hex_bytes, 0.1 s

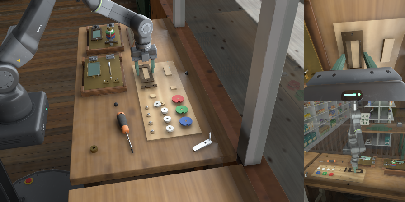R -66 795 1252, 0 100 0, 98 0 18, 57. Base. Camera 815, -3 61 79, 100 4 0

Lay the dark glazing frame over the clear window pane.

7FF8007B38008008008D3800800800
